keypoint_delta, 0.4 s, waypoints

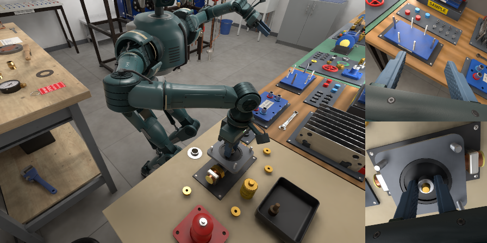R 162 475 389, 1 100 0, -71 1 -70, 26. L 458 308 1065, 76 55 -35, -42 1 -91, 60. Base. Camera 1354, 1 67 74, 100 -1 0

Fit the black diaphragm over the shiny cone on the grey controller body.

R500494500509500509491500492 L500500500 B500500500
